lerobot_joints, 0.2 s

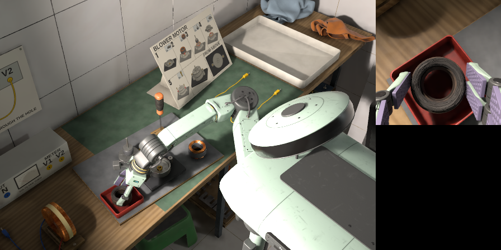R joints 44 107 -79 132 -89 63 40, 607 246 919, 29 41 -87, 81 -58 0, 71. Torso joints 613. Base. Camera -247 676 2148, 54 -47 -70, -65 -76 0
{"j1.pos": 44.0, "j2.pos": 106.5, "j3.pos": -79.1, "j4.pos": 132.0, "j5.pos": -89.1, "j6.pos": 62.6, "j7.pos": 39.9, "grip.pos": 59, "t1.pos": 612.8, "forward.pos": 0.0, "left.pos": 0.0, "turn_left.pos": 0.0}

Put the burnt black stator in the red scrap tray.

{"j1.pos": 43.9, "j2.pos": 106.1, "j3.pos": -80.1, "j4.pos": 132.4, "j5.pos": -90.4, "j6.pos": 62.1, "j7.pos": 40.3, "grip.pos": 49, "t1.pos": 613.0, "forward.pos": 0.0, "left.pos": 0.0, "turn_left.pos": 0.0}
